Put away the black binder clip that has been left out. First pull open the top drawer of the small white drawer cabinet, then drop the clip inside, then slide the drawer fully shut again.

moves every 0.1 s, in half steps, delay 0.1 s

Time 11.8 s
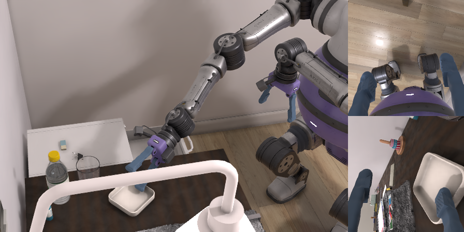C541 R487758478444534425520594527099e555719589 L593745544500600500433500574100e644699483

R511504514507500495500
R509504513507498495500
R505504507e489482506
Re496492503
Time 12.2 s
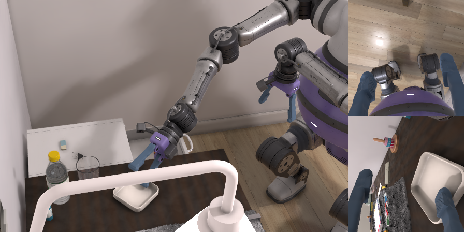C541 R489758481446540426524592532099e552716592 L593745544500600500433500574100e644699483

hold
hold
R511504516502502498500
R525504534
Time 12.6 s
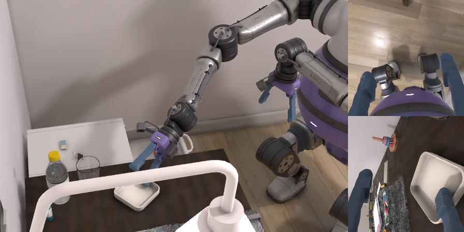C541 R489758481446540426524591533099e550716594 L593745544500600500433500574100e644699483

R531504543502500500500
R533504545502500500500
R533504547
R534502549
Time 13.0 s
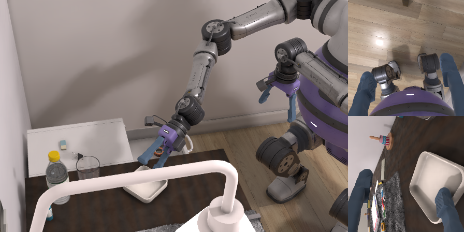C541 R496759491446542427525591534099e545719608 L593745544500600500433500574100e644699483

R536502550
R538502550
R536502550
R533502547e493498550
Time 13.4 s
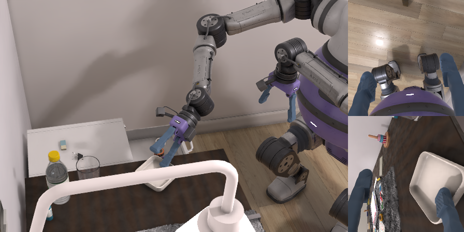C541 R505759502446542427525591534099e543721622 L593745544500600500433500574100e644699483

R530502539500500500500e496498542
R524500532
R519500527
R514500522
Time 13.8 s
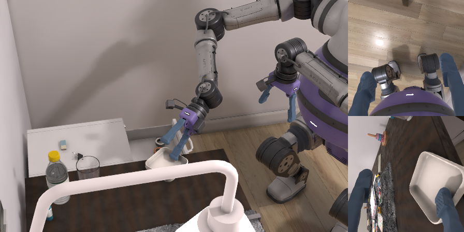C541 R511759510446542428525591534099e543721630 L593745544500600500433500574100e644699483

R508500511
hold
hold
R500478500
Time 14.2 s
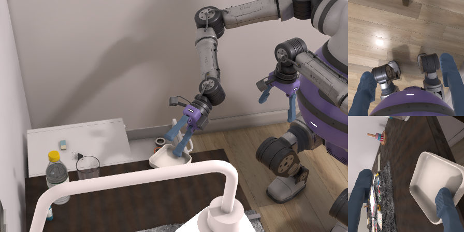C541 R512759512446542428525591534099e543721631 L593745544500600500433500574100e644699483

R498456502500496500460
R497464517498486498460
R497486535497474496460
R495500548493466495472
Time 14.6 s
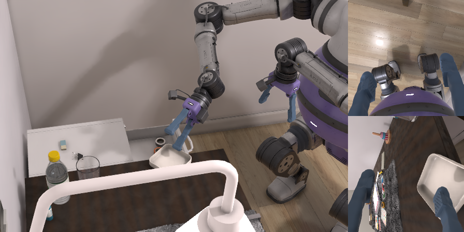C541 R512753515451542423524591535070e541716638 L593745544500600500433500574100e644699483

R497504549489466498500
R497506549488466500500
R497506547488466500500
R496510544486470501500
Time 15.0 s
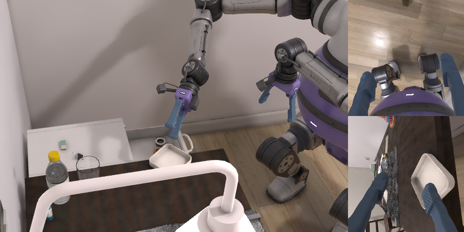C541 R511753526473536411516593533055e542709651 L593745544500600500433500574100e644699483

R496516533484472501500
R496530521482472501500
R496536511482474503500
R498542502480476504500
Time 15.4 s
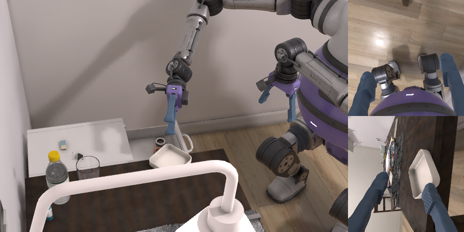C541 R510758532493524403508597524055e543712652 L593745544500600500433500574100e644699483

R496542499480480504500
R496544499480482504500
R496542501478482504500
R498538500480484504500
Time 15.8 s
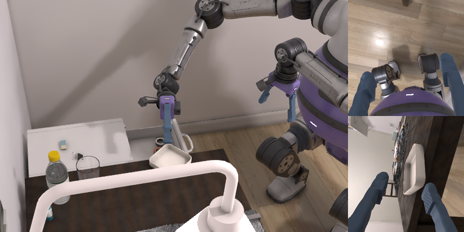C541 R509768532508510401502599510055e544723642 L593745544500600500433500574100e644699483

R498528500484490503500
R498514500490494502500
hold
hold
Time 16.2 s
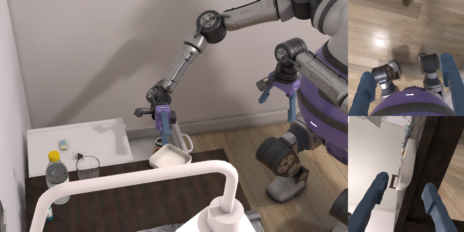C541 R508773533515500401500600500055e545728636 L593745544500600500433500574100e644699483

hold
R502500489500502500490
R504500477
R505500473
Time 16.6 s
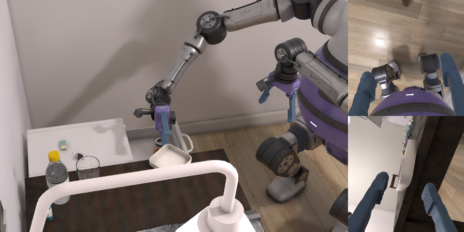C541 R509773531515500401500600500055e546729635 L593745544500600500433500574100e644699483

R503498473
R505500473
R503500473
R503500475
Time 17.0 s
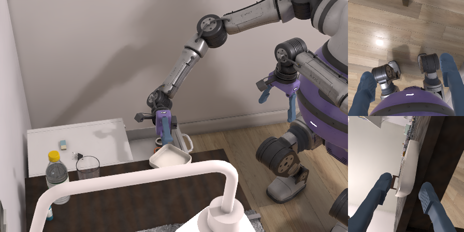C541 R510773525515500401500600500045e546730630 L593745544500600500433500574100e644699483

R502500477502502502500
R502500487
R501500496500500500500
hold
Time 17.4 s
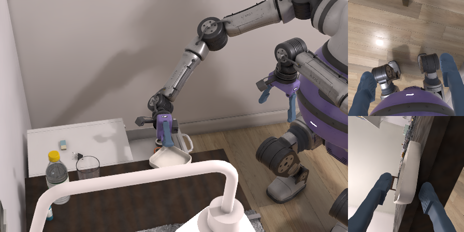C541 R510772521514501401499600501045e546730628 L593745544500600500433500574100e644699483

R500500500500500500460
R500500502500500500460
R500500500500500500460
R500500500500500500460
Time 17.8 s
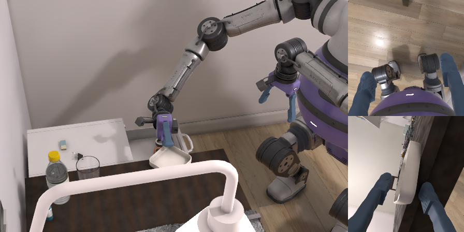C541 R510772521514500401500600500031e546730628 L593745544500600500433500574100e644699483

hold
hold
hold
hold
R500476508
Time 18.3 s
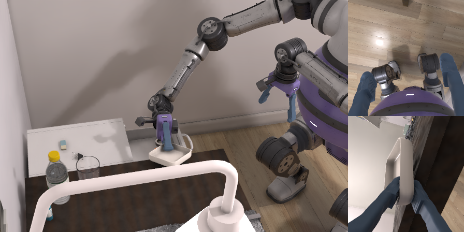C541 R510772521514501401500600500007e546730628 L593745544500600500433500574100e644699483

R497454517502500498500
R492454520504506489500
R487468519506510478500e489466539
R483480518508514470500
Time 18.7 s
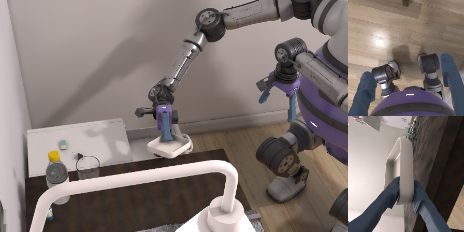C541 R509764525510503401508600503007e543723637 L593746544500600500433500574100e644699483

R483488516508516468500
R485492515506518468500
R483492516506518468500
R483492516504518469500
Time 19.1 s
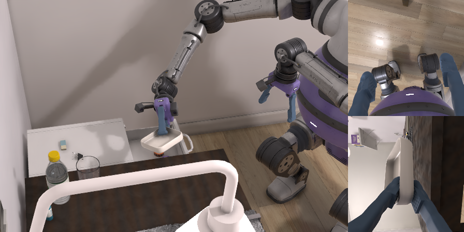C541 R505762528498508400533594506007e543720644 L593745544500600500433500574100e644699483

R483492516502518469500
R483494516500520469500
R483494516498520470500
R484492513496520468500
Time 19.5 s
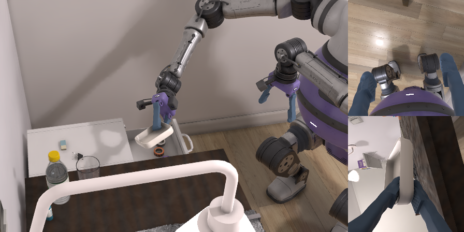C541 R501760532485510402555583500007e544719649 L593745544500600500433500574100e644699483

R483492516494520469500
R483492516492520471500
R483492516490520471500
R483492516488520472500
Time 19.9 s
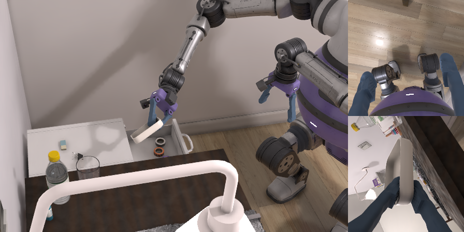C541 R497758535472510404572568486007e546721654 L593745544500600500433500574100e644699483

R483492516486520472500e513522516
R483492516486520472500
R481492516485520472500
R482494514483518473500
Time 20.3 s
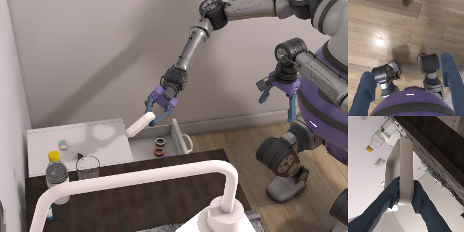C541 R493757539460508409582548468007e549727657 L593745544500600500433500574100e644699483

R482496514483518473500
R480496512484516470500
R478498512484516470500
R478500510482516471500
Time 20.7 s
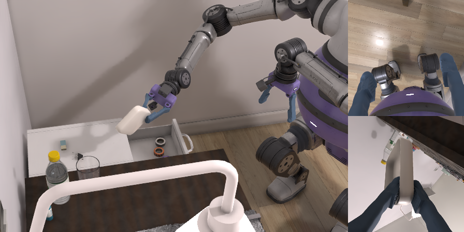C541 R489756542450507414585524453007e553734658 L593745544500600500433500574100e644699483

R479504508482516471500
R477504508484516470500
R475504509486518470500
R475506509484518470500
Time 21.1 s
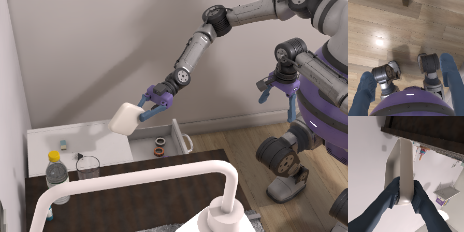C541 R484757543441509420581499441007e551732657 L593745544500600500433500574100e644699483

R475508507482516471500
R475508507482516471500
R475506507483518473500
R477506506481518475500
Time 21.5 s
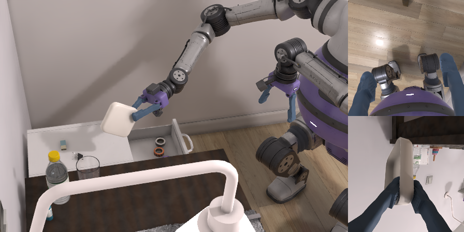C541 R478759545433512427569473433007e550731655 L593745544500600500433500574100e644699483

R477508506479518476500
R475508507477518476500
R477506506477518478500
R477506508475518478500
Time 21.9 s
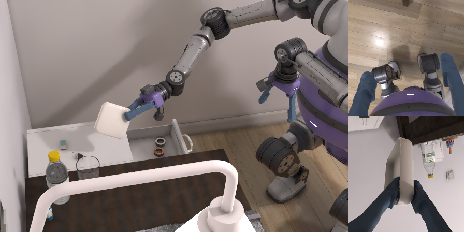C541 R473760547426514434553450431007e551734651 L593745544500600500433500574100e644699483

R475506509475518478500
R475506509476518480500
R477506506474518481500
R474508505474518483500
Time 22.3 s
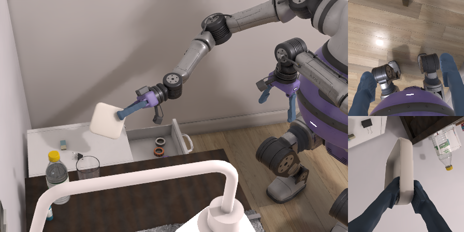C541 R467762548420514442534430437007e552738648 L593745544500600500433500574100e644699483

R474508503474516483500
R474510501474516483500
R473512499474516483500
R473516495474514483500
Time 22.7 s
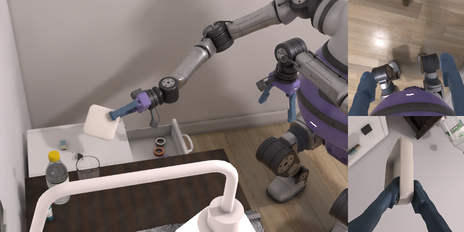C541 R461764548415515449516415449007e554742641 L593745544500600500433500574100e644699483

R472516493476512482500
R472516491476512482500
R471518489476512482500
R471520489478510482500
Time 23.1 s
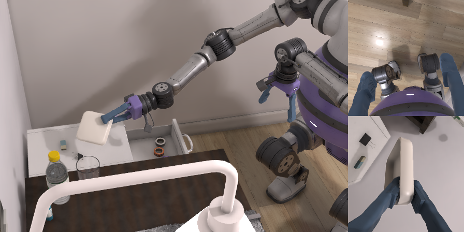C541 R455768547413518454499406466007e555745631 L593745544500600500433500574100e644699483

R471520489478510482500
R469518488479512484500
R471520487479512484500
R476516490481510485500
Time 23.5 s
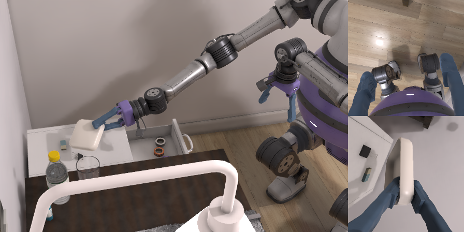C541 R448773544412522458484403483007e555744619 L593745544500600500433500574100e644699483

R482514491486508489500
R491508496493506493500
R498502498
hold
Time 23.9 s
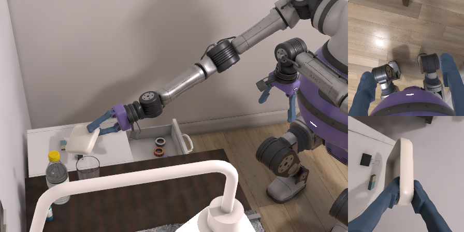C541 R445775543411524461478403490007e556743613 L593745544500600500433500574100e644699483

hold
R496508501
R494520503
R496526503498500500500
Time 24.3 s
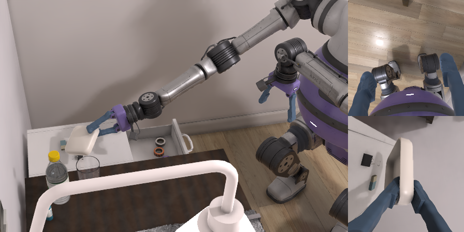C541 R445777543411524461478403490007e556742610 L593745544500600500433500574100e644699483

R500526502
R502524502
R504520501
R502510502
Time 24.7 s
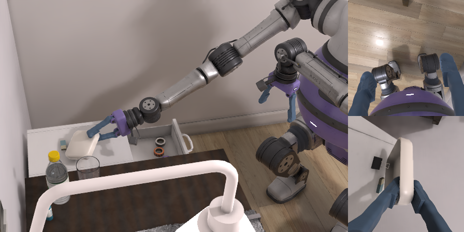C541 R445782543411524460478403491007e557742606 L593745544500600500433500574100e644699483

hold
R500500500
hold
hold
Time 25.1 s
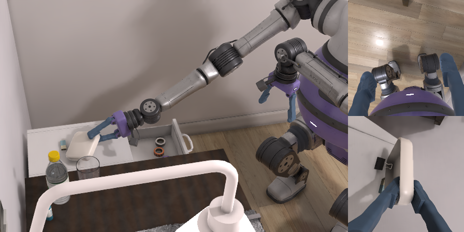C541 R445783543411524460478403491007e558742606 L593745544500600500433500574100e644699483

R509500504
R518500509e518538531
R521498514e518540541
R525498515e513532548
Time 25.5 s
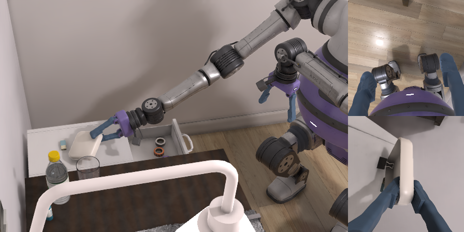C541 R448783545411524460478403491007e560748612 L593745544500600500433500574100e644699483

R534498518e513532559
R543500522e517532566
R547500523500498500500e519530566
R547498523e520526559
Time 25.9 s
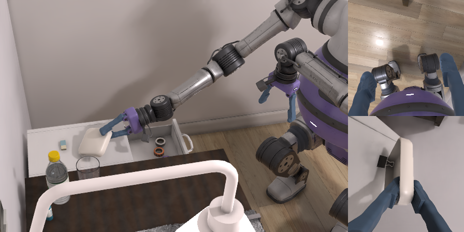C541 R457783550412524460478403490007e564755626 L593745544500600500433500574100e644699483

R547500524e521522555
R547500524
R545500522
R541498521
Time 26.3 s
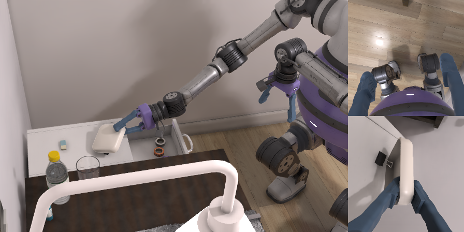C541 R468783555412524460478403490007e568759638 L593745544500600500433500574100e644699483

R536498519
R530500517
R525500514
R522500510
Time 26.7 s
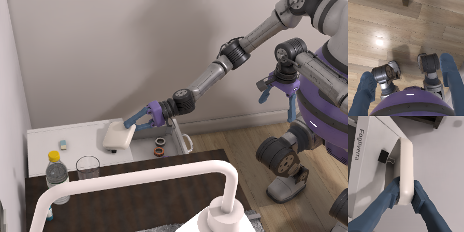C541 R475783559412524460478403491007e572761645 L593745544500600500433500574100e644699483

R513500506
hold
hold
R489498496
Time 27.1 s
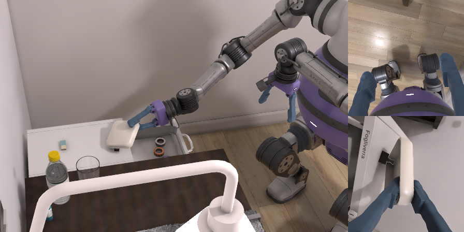C541 R477783559412524460478403491007e573761646 L593745544500600500433500574100e644699483

R478494490
R475486486
R477478488
R486462492
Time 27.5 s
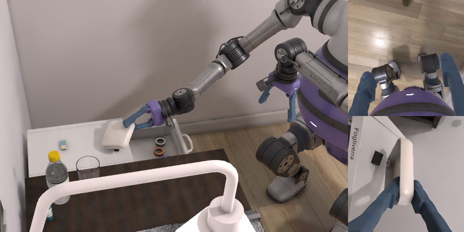C541 R472780557412524460478403491007e569759643 L593745544500600500433500574100e644699483

R493450497502498502500
R499450496511492506500
R505462493520488508500
R506476491525484512500
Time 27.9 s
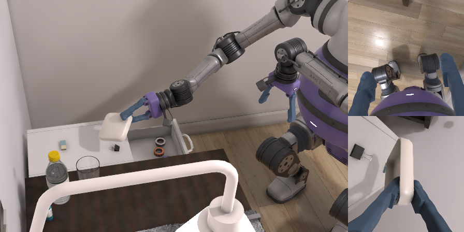C541 R472770556413524457482403482007e564753646 L593745544500600500433500574100e644699483

R509488492527482513500
R509492492529480515500
R509490492529480515500
R509488492528482517500e475462519
